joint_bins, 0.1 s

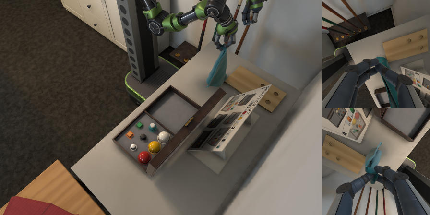R joints -9 25 108 17 -95 161, 604 -101 317, 0 1 -100, -82 -58 -1, 0, tips 0 -12 144, 12 4 147, -12 4 147. L joints -8 24 110 11 -95 168, 603 132 317, 0 0 -100, 91 -42 0, 0, tips 0 6 144, 12 -2 146, -12 -2 146. Torso joints 720. Base. Camera 946 -882 1120, -36 36 -86, 74 68 -3

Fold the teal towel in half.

128 128 128 128 128 128 0 128 128 128 128 128 128 128 128 128 128 128 128 128 128 128 1 128 128 128 128 128 128 128 128 128 128 128 128 128
